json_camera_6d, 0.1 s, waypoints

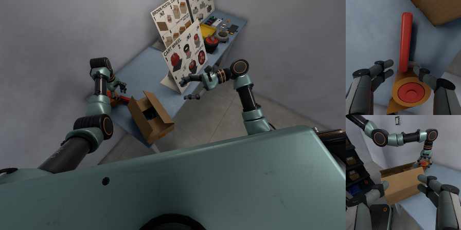R 56 -117 561, -92 31 23, -20 -89 42, 60, tips 0 -39 145, 12 38 147, -12 38 147. L -338 -131 778, 0 43 90, -30 86 -41, 42, tips 0 30 146, 12 -29 146, -12 -29 146. Base. Camera 716, 0 -43 -90
{"right": {"position": [0.056, -0.117, 0.561], "rotation": [-0.333, -0.344, -0.878, -0.196, -0.885, 0.421], "gripper": 0.060, "thumb": [0.000, -0.039, 0.145], "index": [0.012, 0.038, 0.147], "middle": [-0.012, 0.038, 0.147]}, "left": {"position": [-0.338, -0.131, 0.778], "rotation": [0.954, 0.271, -0.129, -0.300, 0.859, -0.415], "gripper": 0.042, "thumb": [0.000, 0.030, 0.146], "index": [0.012, -0.029, 0.146], "middle": [-0.012, -0.029, 0.146]}, "base": [0.000, 0.000, 0.000]}

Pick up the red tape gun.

{"right": {"position": [0.056, -0.116, 0.560], "rotation": [-0.333, -0.344, -0.878, -0.196, -0.885, 0.421], "gripper": 0.062, "thumb": [0.000, -0.039, 0.145], "index": [0.012, 0.038, 0.147], "middle": [-0.012, 0.038, 0.147]}, "left": {"position": [-0.338, -0.123, 0.794], "rotation": [0.956, 0.259, -0.135, -0.292, 0.863, -0.412], "gripper": 0.042, "thumb": [0.000, 0.030, 0.146], "index": [0.012, -0.029, 0.147], "middle": [-0.012, -0.029, 0.146]}, "base": [0.000, 0.000, 0.000]}
